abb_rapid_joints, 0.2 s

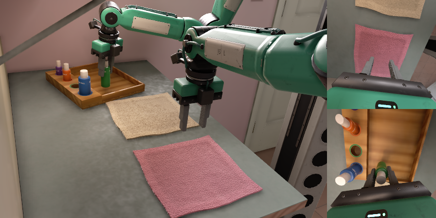R joints 16 3 -7 85 -1 -96 47, 590 -238 90, 10 -8 -99, -65 -76 0, 33. L joints 42 48 -88 121 45 -79 4, 359 183 125, 0 -1 -100, -96 -28 0, 45. Torso joints 887. Base. Camera 545 823 523, -15 -86 -48, -99 13 7
T_ROB_R: MoveAbsJ [16.4,2.5,-7.0,84.8,-0.6,-95.6,46.9], vmax, fine, tool0;
T_ROB_R: g_MoveTo 33.0;
T_ROB_L: MoveAbsJ [42.3,47.8,-87.8,121.3,44.7,-78.8,3.9], vmax, fine, tool0;
T_ROB_L: g_MoveTo 45.1;
Set_torso [886.8];
Set_base [0.0,0.0,0.0];

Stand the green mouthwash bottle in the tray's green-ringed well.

T_ROB_R: MoveAbsJ [20.0,2.2,-6.7,82.8,-0.5,-97.4,46.6], vmax, fine, tool0;
T_ROB_R: g_MoveTo 27.1;
T_ROB_L: MoveAbsJ [42.4,47.8,-87.8,121.2,44.8,-78.8,3.8], vmax, fine, tool0;
Set_base [0.0,0.1,0.0];
